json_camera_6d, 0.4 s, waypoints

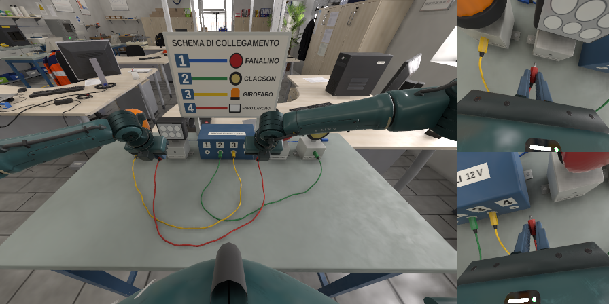R 109 17 564, 2 37 93, 100 0 -2, 13. L -253 15 565, -1 37 93, 100 0 1, 13. Base. Head 0 40. Camera 450, 0 -77 -64
{"right": {"position": [0.109, 0.017, 0.564], "rotation": [0.005, -0.927, 0.375, 1.000, -0.001, -0.017], "gripper": 0.013}, "left": {"position": [-0.253, 0.015, 0.565], "rotation": [0.000, -0.928, 0.372, 1.000, 0.004, 0.011], "gripper": 0.013}, "base": [0.000, 0.000, 0.000], "head": [0.003, 0.699]}

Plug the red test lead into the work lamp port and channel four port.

{"right": {"position": [0.077, 0.018, 0.588], "rotation": [0.014, -0.927, 0.374, 1.000, 0.005, -0.024], "gripper": 0.000}, "left": {"position": [-0.222, 0.018, 0.588], "rotation": [-0.003, -0.928, 0.373, 1.000, 0.001, 0.011], "gripper": 0.000}, "base": [0.000, 0.000, 0.000], "head": [0.006, 0.698]}
